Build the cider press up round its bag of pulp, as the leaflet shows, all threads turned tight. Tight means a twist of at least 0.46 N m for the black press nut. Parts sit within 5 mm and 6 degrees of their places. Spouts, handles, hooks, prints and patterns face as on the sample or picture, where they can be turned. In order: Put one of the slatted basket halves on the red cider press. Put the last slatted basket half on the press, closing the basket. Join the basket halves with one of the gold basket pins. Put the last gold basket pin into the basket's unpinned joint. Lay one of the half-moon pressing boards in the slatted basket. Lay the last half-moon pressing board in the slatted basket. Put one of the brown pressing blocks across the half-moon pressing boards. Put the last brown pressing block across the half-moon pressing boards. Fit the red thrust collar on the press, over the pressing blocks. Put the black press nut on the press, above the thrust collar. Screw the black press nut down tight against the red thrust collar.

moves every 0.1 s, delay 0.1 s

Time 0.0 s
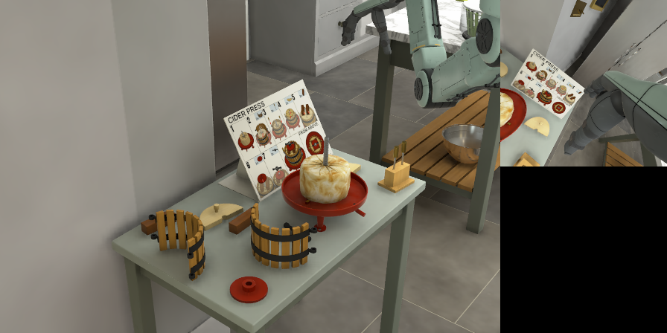C530 R579666711500600500422500563115t519487648i527625649m505626650r484626645e612669635

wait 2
Ri501500500m501500500r500488501
Ri502500500m502500500r500451492
Ri503500500m502500500r502429465
Rm502500500r503438437
Rr503470443
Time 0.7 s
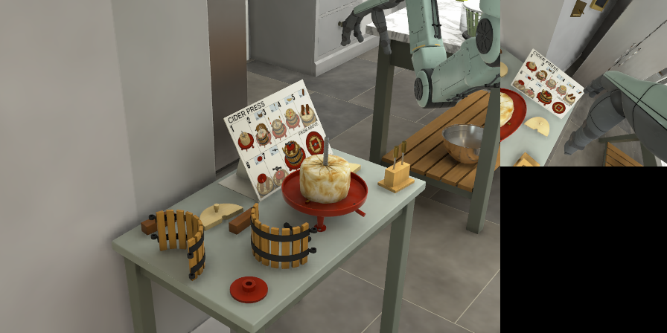C530 R579666711500600500422500563115t519487648i529625649m507626650r483578637e612669635

hold
Rr500500491
Ri500499500r500500498
R498501498500499500500t500504501i500494501m500496500
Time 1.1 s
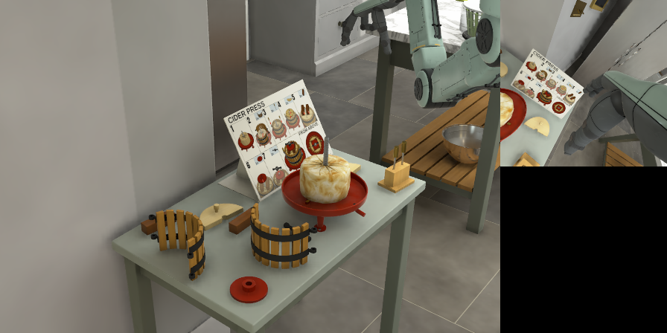C530 R579666711500600500422500563115t519487647i530625649m508626650r486548580e612669635

R494503494500498501500t500507501i500491501m500493500
R487508487500497501500t500510501i500489500m500490500
R479513480500495502500t500510500i500489500m500489500
R472517473500492502500t500511500i501489500m500489500
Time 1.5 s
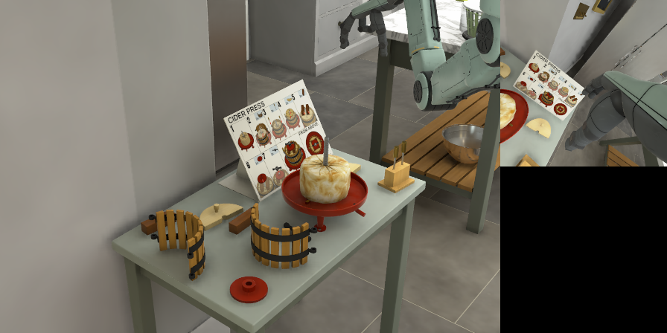C530 R576668708499600500420499561104t520494649i530615650m508619650r486548580e611671633

R467519469500491503500t500511500i501490500m500489500
R465521467500490503500t500511500i500489500m500489500
R465521466500490503500t500511500i500489500m500489500
R465521466500490504500t500511500i500489500m500489500
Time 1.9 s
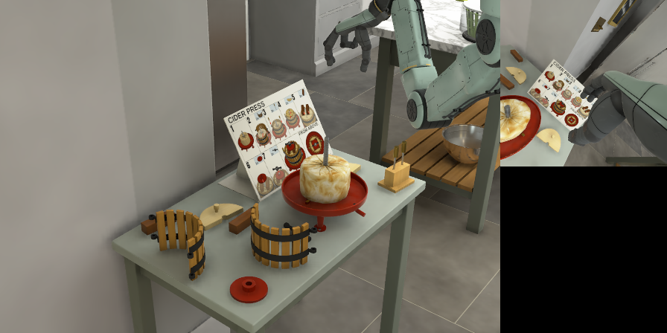C530 R562676695495600501413496549077t520507649i531602650m508605650r486548580e606680624

R465521467500490504500t500510500i500489500m500489500
R465521467500490504500t500510500i500489500m500489500
R465521467500490504500t500509500i500489500m500488500
R465521466499490503500t500509500i500495500m500488500
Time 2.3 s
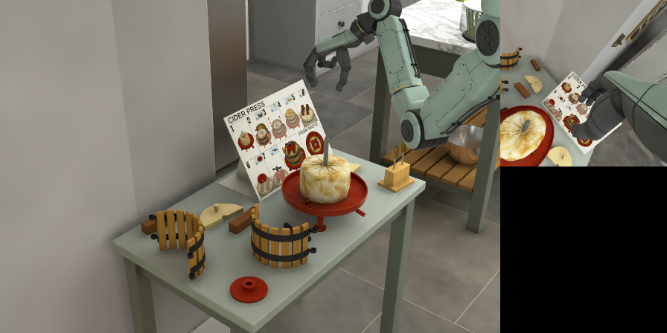C530 R548684683491600500408491537054t520518649i531590650m508593650r486548580e601688614

R465521466499491503500t500510500i500495500m500495500
R465521467500491504500t500499500i500499500
R465521467500490504500t501508498i499493498m500495498r500500498
R465521467500490504500t500501500i500499500m500498500r501500500
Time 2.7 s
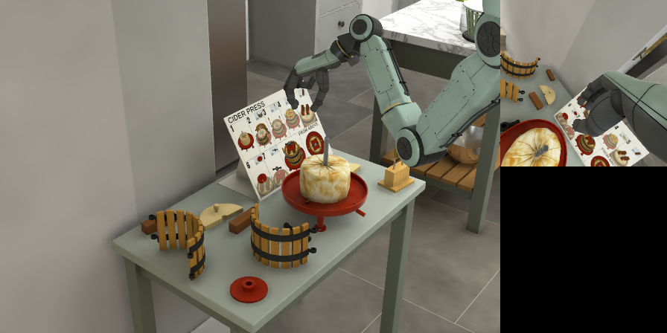C530 R530694667486599498403486522033t520529649i531581650m508582650r486548580e597694604

R465521467500490504500t500502500i500499500m500499500r501500500
R465521467500490504500t500511498i500495499m500496499r500500499
R465521466500490504500t499500500i500501500m501500500r499500500
R465521466500490503500t500504500i500499500m500498500
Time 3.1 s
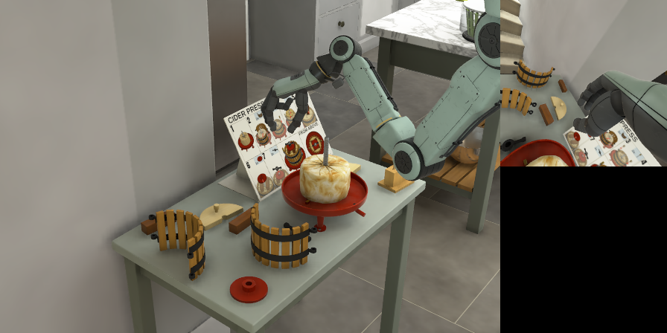C530 R513704653481598496402481507027t520532648i531578650m508579649r487548579e594697595

R465521467500491503500t500496501i500504501m500503501r500500501
R465521468500491504500t500498501
R465521467500490504500
R465521467500490504500
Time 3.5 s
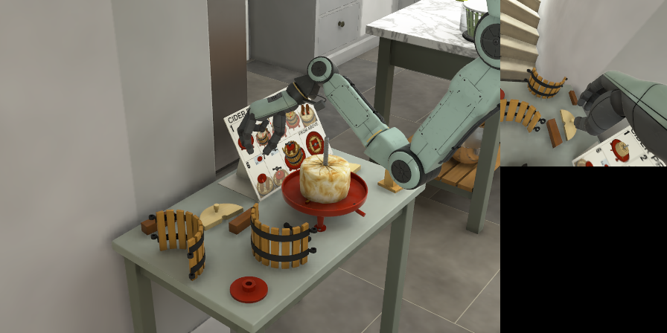C530 R497713638478597493403477492026t520534648i531579650m508579650r486548580e590699589

R465521467501490504500
R465521467501490504500
R465520467500491504500
R464520467500491504500
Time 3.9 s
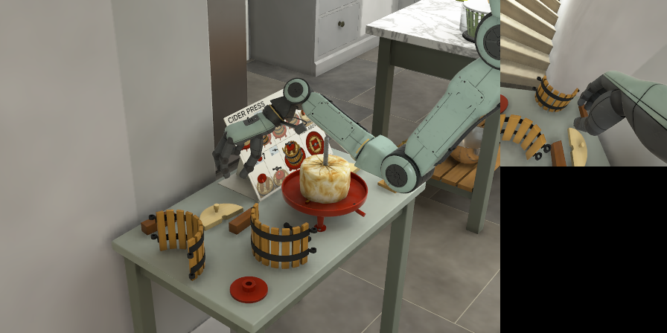C530 R481723624474596491407473477028t519533649i531579650m508580650r487548580e585698585

R464521468500490504500
R467519470500491504500
R471516474500492504500
R478512480500494503500
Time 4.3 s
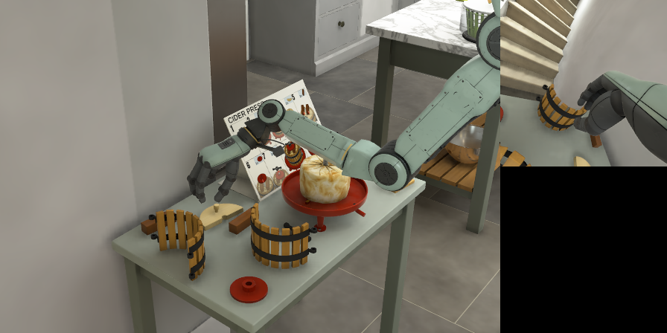C530 R467731611472595487412469465028t519533649i531579650m508580650r487548580e576695584

R486507488500497502500
R493504494500499501500
hold
hold
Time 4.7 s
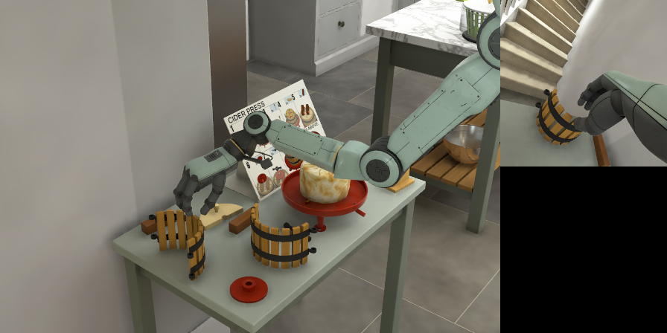C530 R458735604470594485415466459028t519533649i531579650m508580650r487548580e572693584

hold
hold
R500502500
R501506500
R502512499
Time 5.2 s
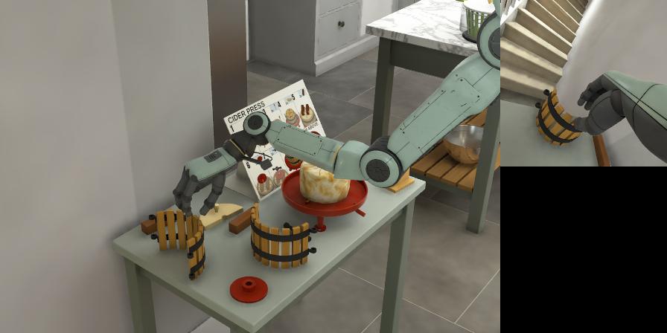C530 R458736603469594485415466459028t519533649i531579650m508580650r487548580e572693584

R502516499
R501516500
R500515500
R500512500
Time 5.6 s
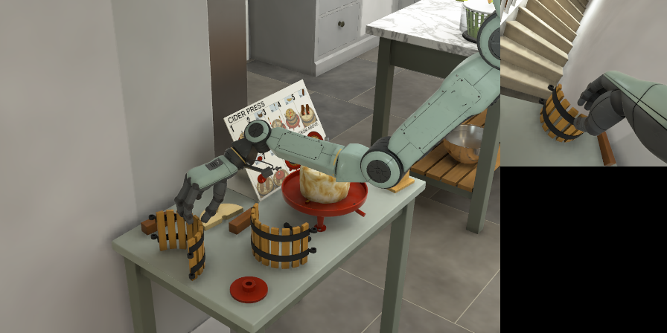C530 R458742603469594485415466459028t519533649i531579650m508580650r487548580e572693583

R500508500
hold
hold
Rt500503500i500499500m500499500
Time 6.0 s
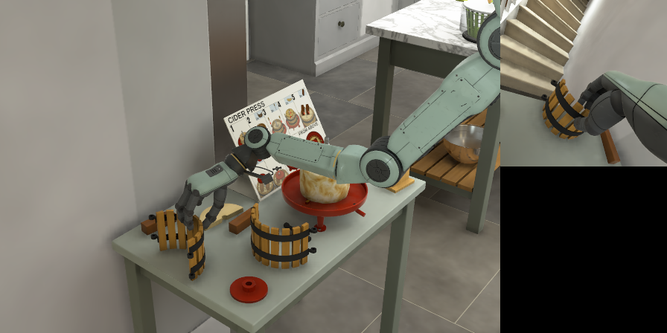C530 R458746603469594485415466459028t519533649i531579650m508580650r487548580e572693584

Rt500506500i500495500m500495500
Rt500506500
Rt500505500i500495500m500495500
Rt500501500i500495500m500495500
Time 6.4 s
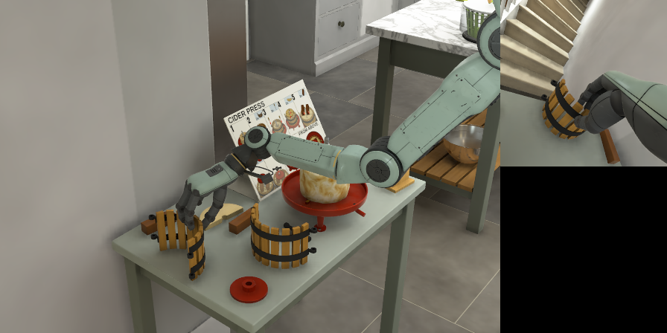C530 R458746603469594485415466459020t519537649i531576650m508576650r487548580e572693584

Ri500495500m500495500
Rt500499500i500495500m500495500
Ri500495500m500495500
Ri500495500m500495500
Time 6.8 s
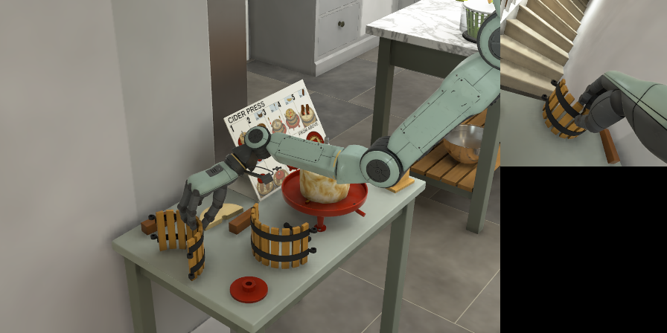C530 R458746603469594485415466459013t520538649i531570650m508571650r487548580e572693584

Ri500495500m500495500
Ri500494500m500499500
Rt501512497i499496498m500496498r500500499
Rt502522493i498493496m499492495r500500496
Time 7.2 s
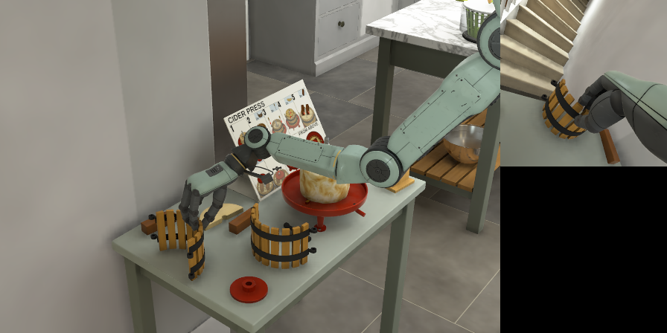C530 R458746603469594485415466459010t519537649i531565651m508566650r487548580e572693584

Rt503529489i497490494m499488493
Rt502523492i498491496m499489494r500500496
R500498500t501517495i499492497m500490496r500500497
R500496500t500516495r500500497
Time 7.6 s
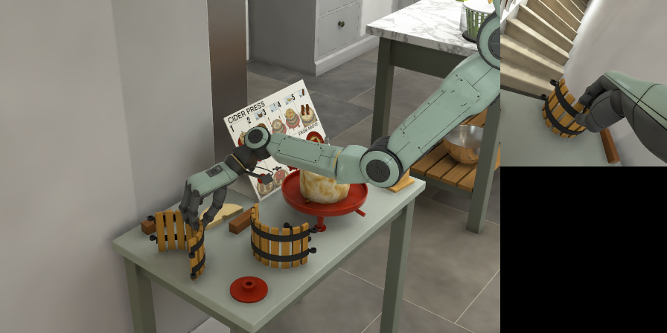C530 R458746603470594485415466459004t521542648i530564649m508567650r487548576e572693584

R500493500r500501497
R500488500m498490495r500501497
R500480500
R501474500t500519494i498491497m498489494r500501497
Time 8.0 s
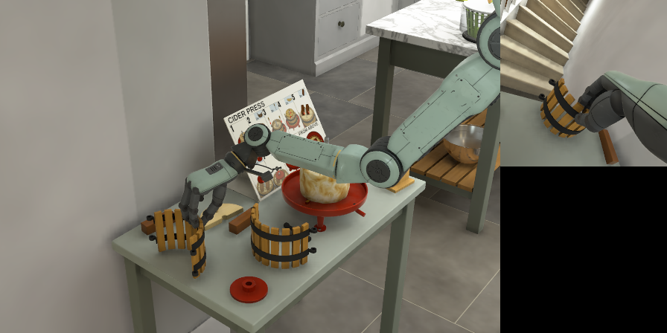C530 R458743603470594485415466459005t521541648i531564649m509567650r487549572e572693583

R501478500t501522492i497490496m499487493r500501497
R500485500t501525491i497489496m500486493
R500492500i497489495r500501498
Rr500502499
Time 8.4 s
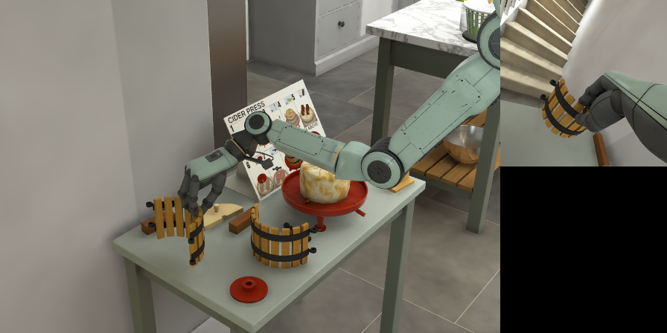C530 R459735603470594485415466459004t520542648i530564650m508566650r487550568e572693583

Rm498487493
R500499500
B499500500
B491500500
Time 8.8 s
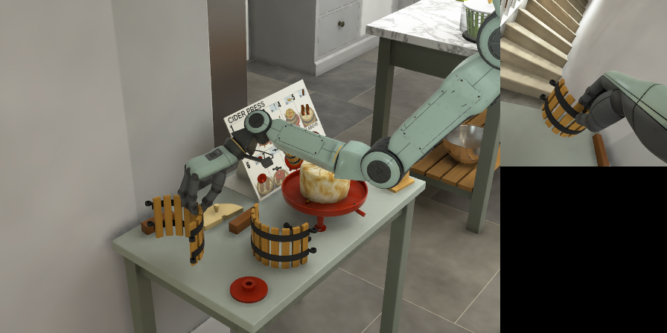C530 R459734603470594485415466459004t519542648i530564649m508566650r487552567e572693583

B478500500
B466500500
B461500499
B464500499
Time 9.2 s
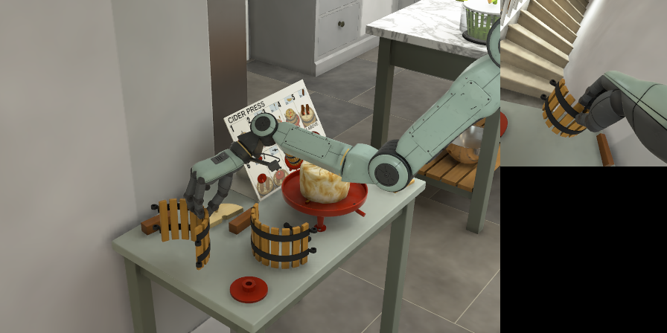C530 R465735598470594485415466459004t519542648i530564649m508566650r487552567e579693578

R500500501500500501500 B476500499
hold
hold
hold
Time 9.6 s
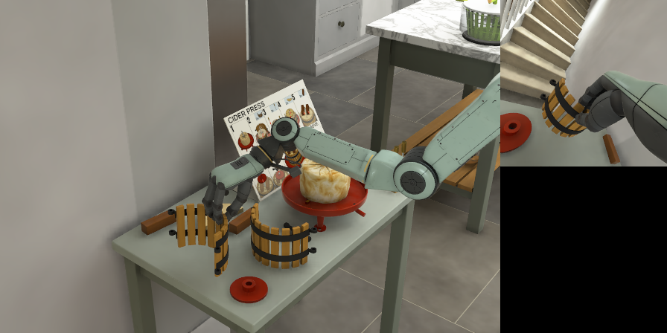C530 R474734591469594485416465459004t519542648i529564649m508566650r487552567e588693571

hold
R502496498
hold
hold
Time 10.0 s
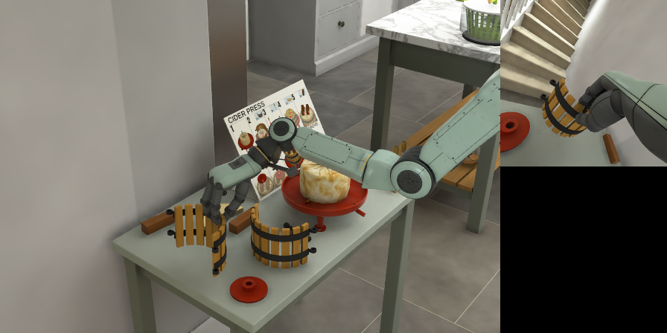C530 R474734592469594485416466459004t519542648i529564649m508566650r487552567e587693572

hold
hold
hold
R504494503500501500500
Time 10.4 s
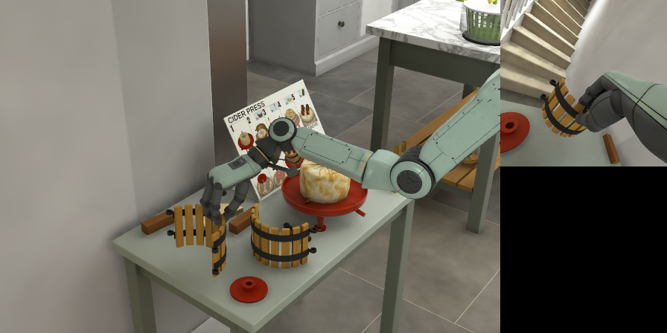C530 R473734592469594485415466459004t519542648i529564649m508566650r487552567e587693572

R506489507500503500500t502524491i499490496m499486492
R511480513500506500500
R517472518500509500500
R522465523500511501500
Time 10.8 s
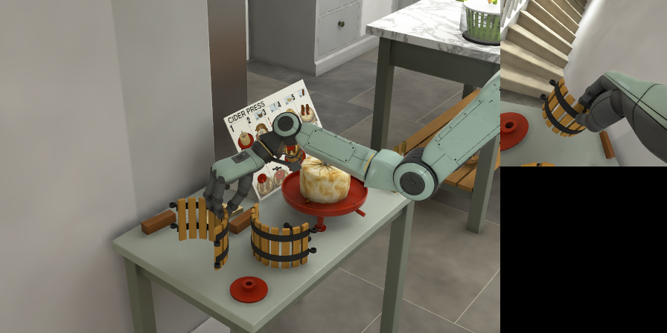C530 R475731594469594486414466462004t519542648i530564649m509566650r487552567e590695571

R524460525500512501500
R524459527500513500500
R524459527499513499500
R524459527499512500500
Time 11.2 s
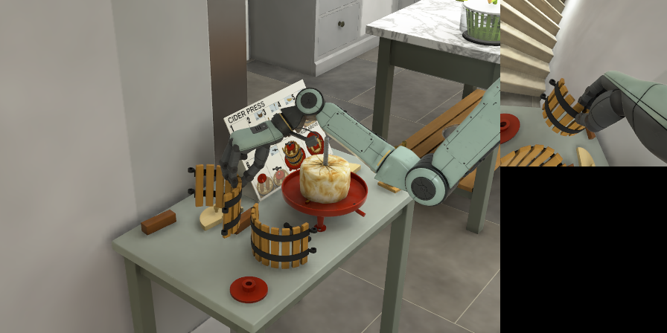C530 R486713606466594493409465479004t520542648i531564649m509566650r487552567e597698571

R524458527500512500500
R524458527500513500500
R523458527500513500500
R524458527500513500500
